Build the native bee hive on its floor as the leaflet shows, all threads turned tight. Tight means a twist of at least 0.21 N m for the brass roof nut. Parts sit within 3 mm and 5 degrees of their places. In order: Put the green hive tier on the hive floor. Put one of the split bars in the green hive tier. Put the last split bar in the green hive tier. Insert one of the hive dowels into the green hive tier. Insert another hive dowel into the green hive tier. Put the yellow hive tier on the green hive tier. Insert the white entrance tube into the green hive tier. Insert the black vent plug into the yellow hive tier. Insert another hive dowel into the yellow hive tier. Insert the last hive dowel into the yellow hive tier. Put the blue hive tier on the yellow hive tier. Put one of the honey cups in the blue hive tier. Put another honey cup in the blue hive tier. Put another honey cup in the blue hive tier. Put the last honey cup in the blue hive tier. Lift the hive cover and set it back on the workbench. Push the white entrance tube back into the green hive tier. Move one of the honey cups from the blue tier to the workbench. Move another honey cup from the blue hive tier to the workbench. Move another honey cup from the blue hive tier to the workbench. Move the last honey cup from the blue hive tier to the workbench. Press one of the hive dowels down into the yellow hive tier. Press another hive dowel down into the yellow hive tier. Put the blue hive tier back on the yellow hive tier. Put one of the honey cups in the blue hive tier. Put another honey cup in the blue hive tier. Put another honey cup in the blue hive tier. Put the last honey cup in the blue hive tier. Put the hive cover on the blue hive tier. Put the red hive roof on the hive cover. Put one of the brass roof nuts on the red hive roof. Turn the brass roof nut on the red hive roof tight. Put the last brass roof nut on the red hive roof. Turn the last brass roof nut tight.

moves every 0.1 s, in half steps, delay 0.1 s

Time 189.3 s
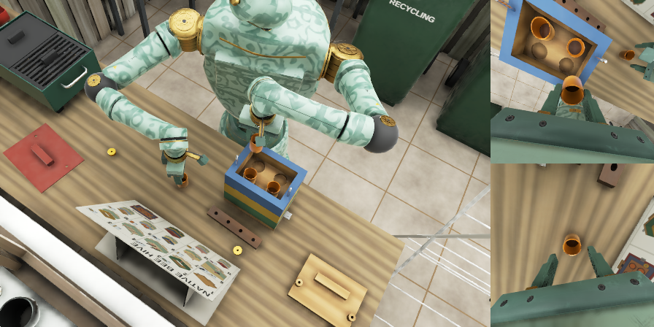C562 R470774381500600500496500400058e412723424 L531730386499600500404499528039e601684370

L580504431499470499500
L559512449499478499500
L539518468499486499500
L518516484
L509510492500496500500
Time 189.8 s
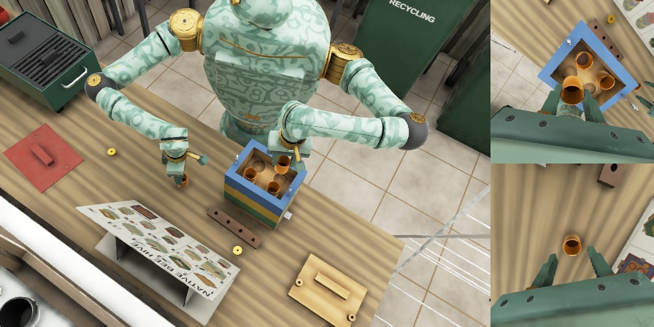C562 R470774381500600500496500400058e412723424 L548731371499600500400499505039e620687374

hold
hold
hold
L500502503
L500508503
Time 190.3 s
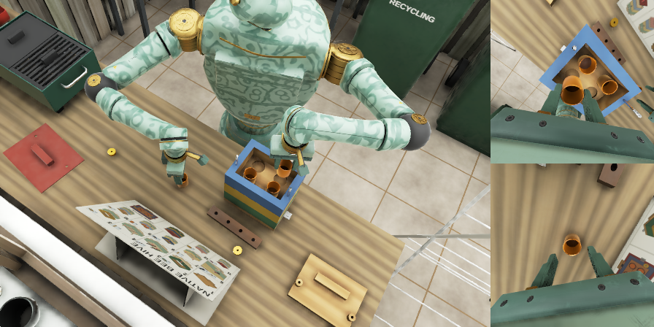C562 R470774381500600500496500400058e412723424 L549733370499600500400499504039e621688375

L500526503
L500542503
L500550503
L501548501
L501538501
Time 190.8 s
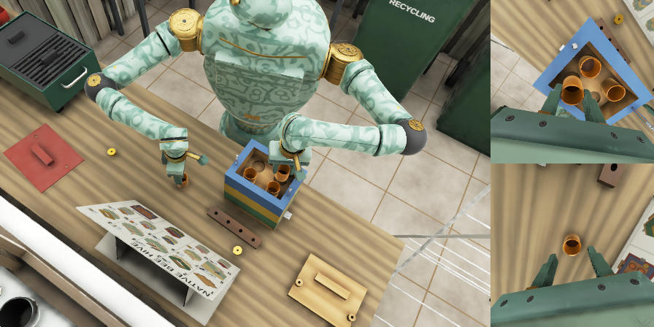C562 R470774381500600500496500400058e412723424 L549742370499600500400499504039e621692374

L501528501
L501520501
L501518501
L500512500
L500508500
